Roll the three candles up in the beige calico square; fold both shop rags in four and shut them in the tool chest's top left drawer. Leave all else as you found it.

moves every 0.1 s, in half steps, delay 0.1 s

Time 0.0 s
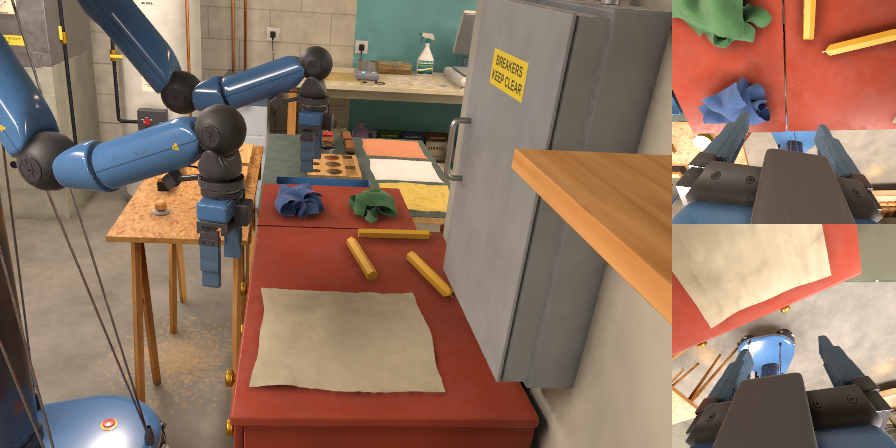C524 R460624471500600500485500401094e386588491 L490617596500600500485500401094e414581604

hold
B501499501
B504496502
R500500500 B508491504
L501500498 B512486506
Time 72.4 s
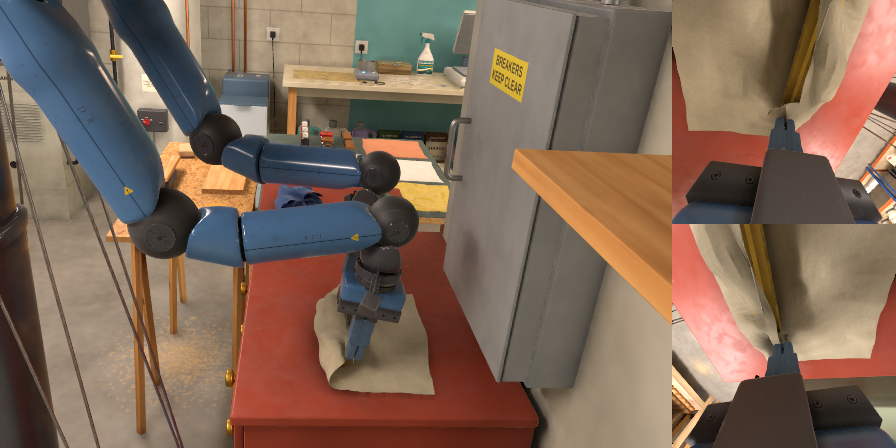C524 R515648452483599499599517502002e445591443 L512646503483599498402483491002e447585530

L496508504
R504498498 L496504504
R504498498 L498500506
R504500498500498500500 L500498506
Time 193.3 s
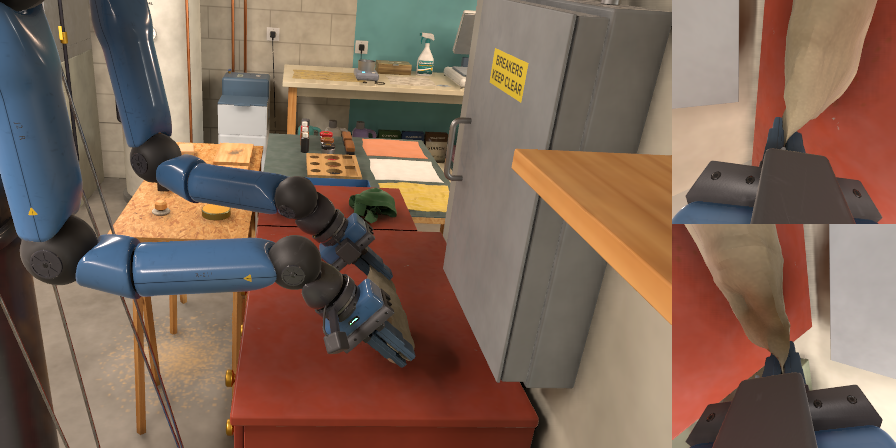C524 R535640442577564504564423504007e410601439 L532640504577564504436577496007e416599538

hold
L500500500500500498500
hold
hold
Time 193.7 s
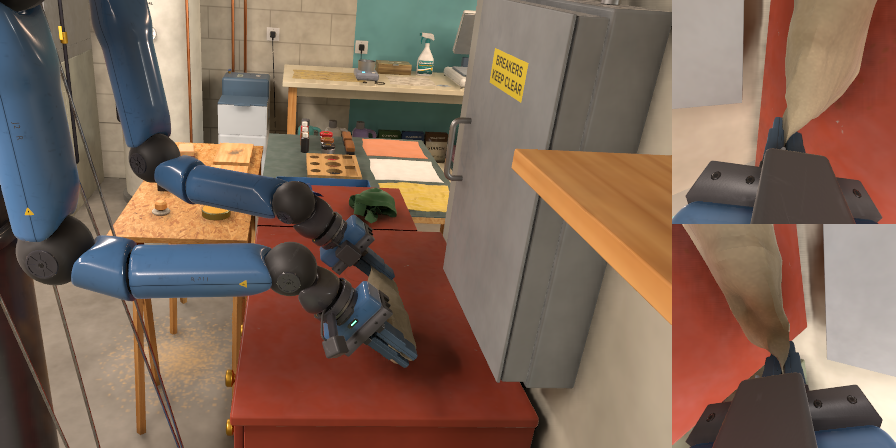C524 R535640442579561505561421503007e409601439 L532640504579562504438579497007e415599538

hold
L498498500
hold
R498502500 L498502500
R494506500500500498500 L494506500500500498500
R492512501 L490512501
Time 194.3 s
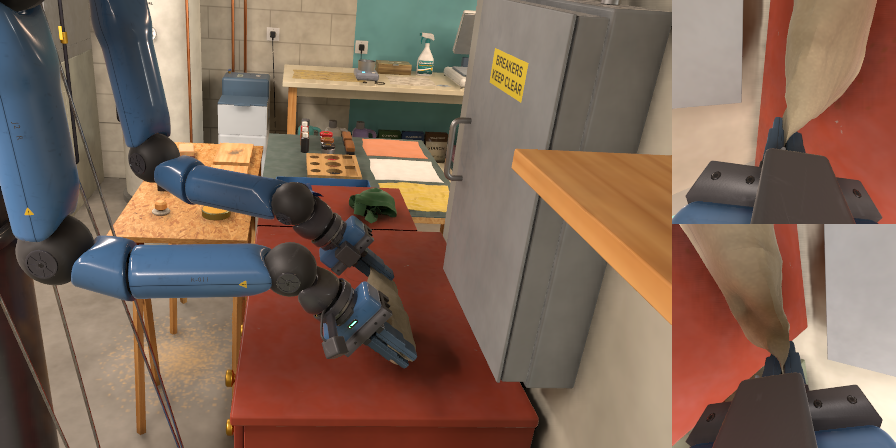C524 R535641442579561505561421503007e409601439 L532641504579562504439579497007e415599538

R488514501500500498500 L488514501500500496500
R486516499500500496500 L488516499
R484518499 L486518499500500496500
R484516499502500496500 L482516499
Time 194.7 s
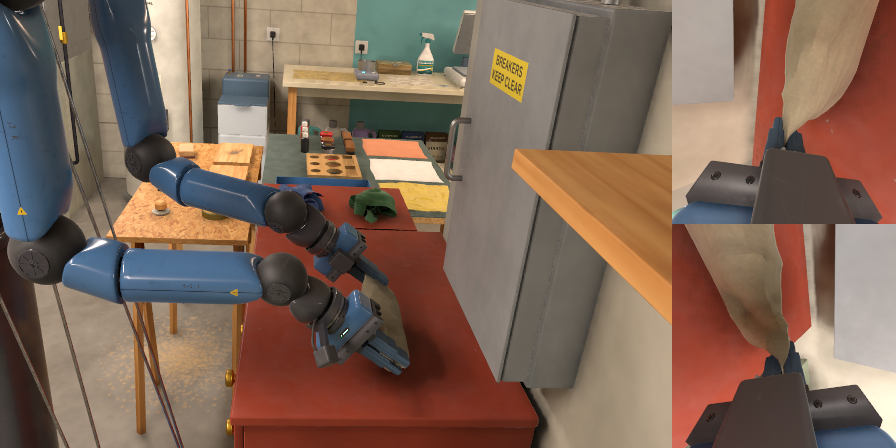C524 R533644442580560504560420504007e406601439 L529644503580560504440580496007e413600539

R482512499 L480514500500500498500
R478510498 L478510500
R476508498 L476510500502500498500
R476508500500500498500 L476508498
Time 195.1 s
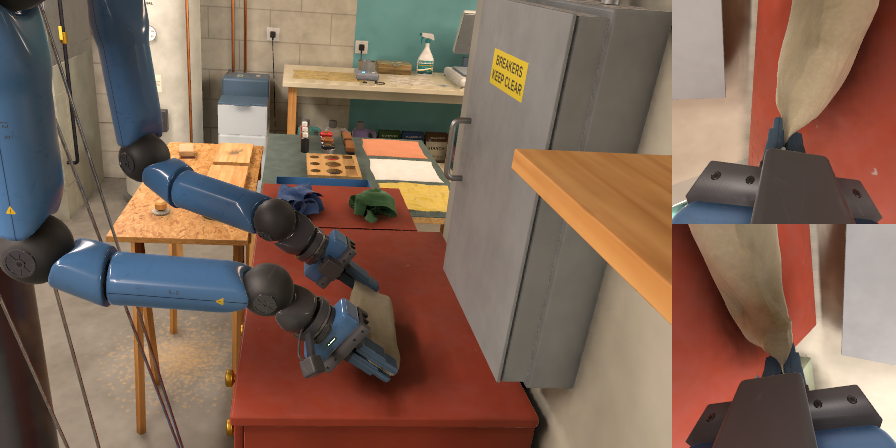C524 R528647442581559505558419503007e402601438 L525647503581559504442581497007e410600540

R476506500 L476506498
R474508498 L476506500
R476506498 L476508500
R476508498 L476508498500500498500
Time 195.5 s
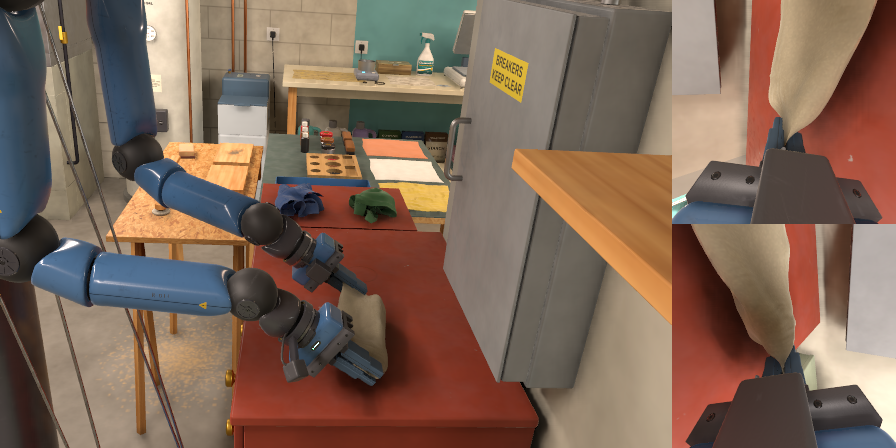C524 R522649442581558505558418503007e396600438 L519649503581558505442582497007e405601543

R476506498500500498500 L476508498
R474506498 L476506498
R476506500 L476504500
R480504500 L478504500
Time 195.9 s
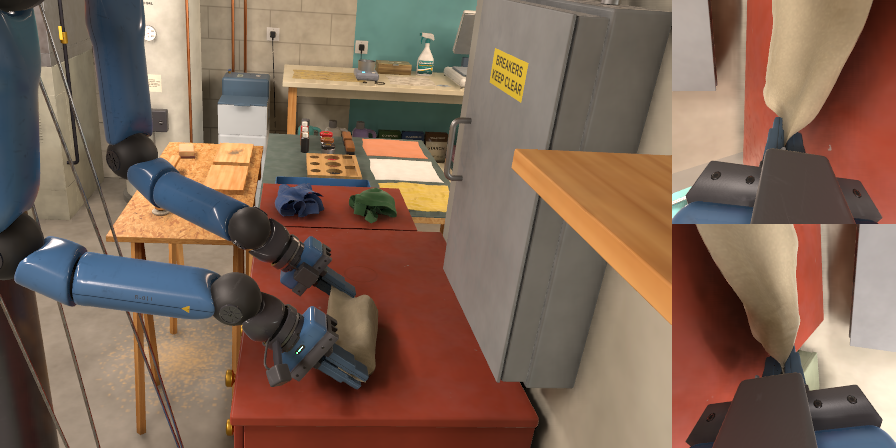C524 R517651441582557505557418503007e391600438 L514651503582557505443582497007e401601545

R484502499 L484504499
R490502499 L490504499
R494502500 L494502498
hold
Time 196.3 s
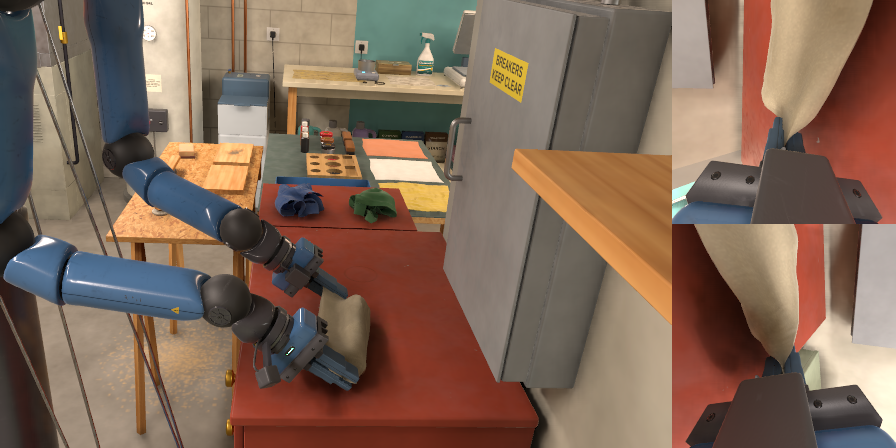C524 R514651441582557505557418503007e388599438 L511651503582557505443582497007e400601546

hold
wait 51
R500498498
L500498500
R500498500500500500506 L500496502500500500503
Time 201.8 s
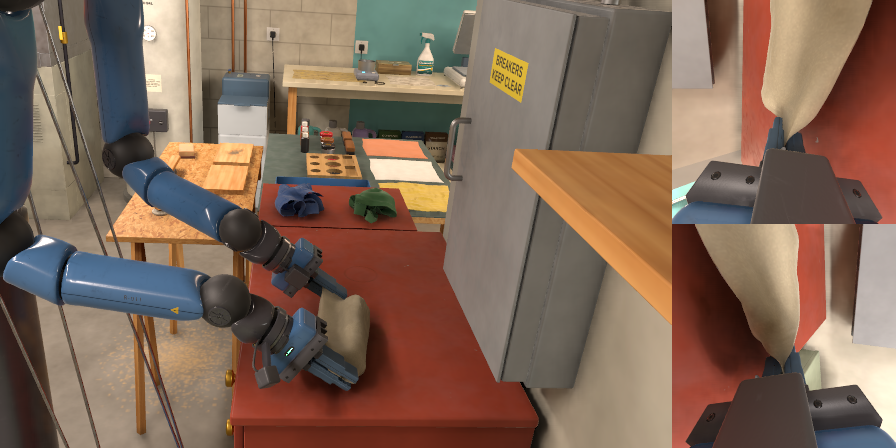C524 R514651441582557505557418503007e388599439 L511651503582557505443582497007e400601546

R500496500
R500496500500500500508 L498498500500500500508
R498496498 L498496500
R498496498500500500508 L500496502500500500510
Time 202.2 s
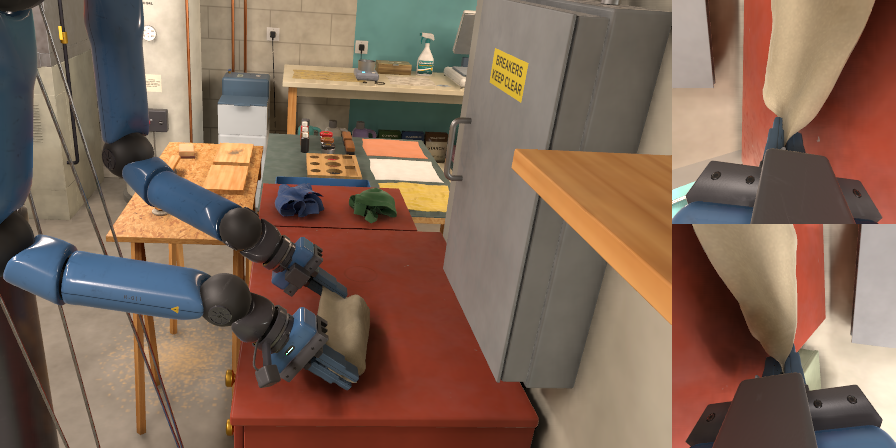C524 R514651441582557505557418503012e388599439 L511651503582557505443582497010e400601546

L500496502
R502496498500500500503 L500496504500500500503
R502496494 L498498506
R499496488500500502500 L497498512498500502500
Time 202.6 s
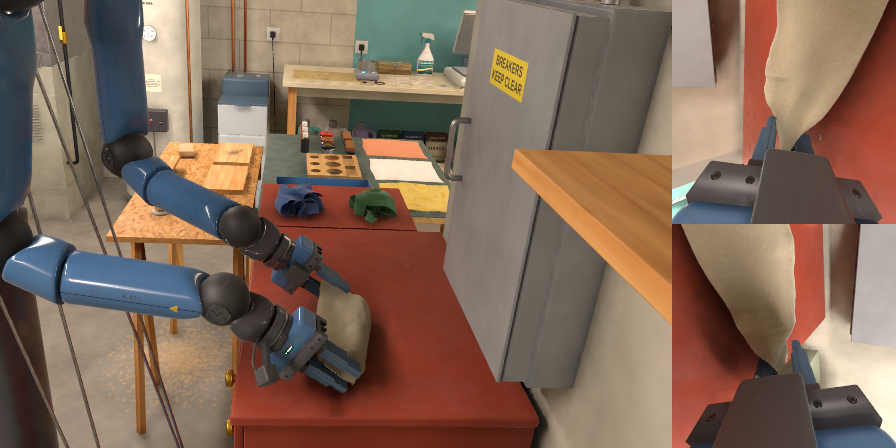C524 R514650440582557505557418503023e388599439 L511650503582557505443582497023e399601547

R499496482 L496496520
R498496478500500502503 L496494524500500502504
R498494476500500502500 L496496526
R498492474498500504503 L496492528500500504500
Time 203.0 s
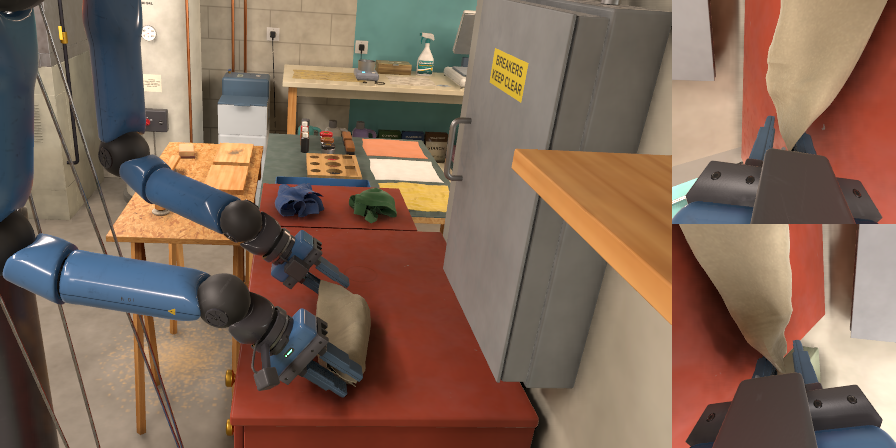C524 R514649437581558505558419503026e388599440 L510649507581559504442581497027e397601548

R498490476499500508500 L494490527501500508500
R497484482499500512504 L494484523499498512506
R493474487499500518500 L491474517499498518500
R491466491498500524506 L491464513498500524506
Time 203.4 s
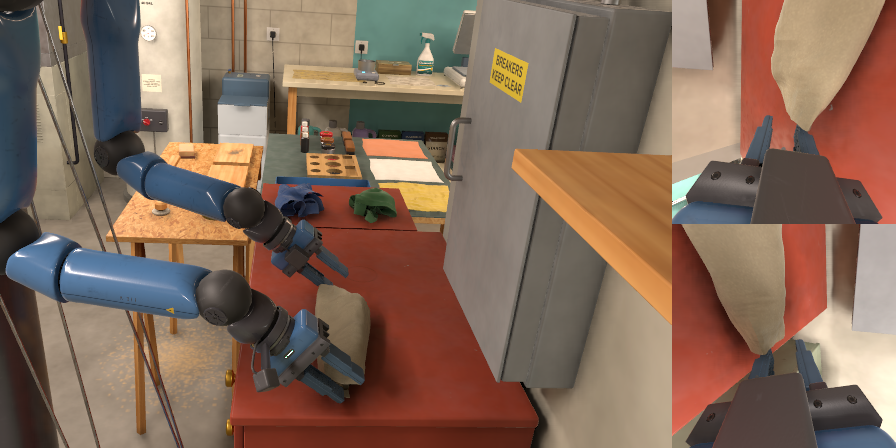C524 R513647432578563505563422504033e389600441 L509647513577563504437578496033e394601549

R490460495498500530500 L491458509498500530500
R490456497499500532505 L489456507499500532505
R490454497499500532500 L488454505499500532500
R490456497498500530504 L488456505498500530504
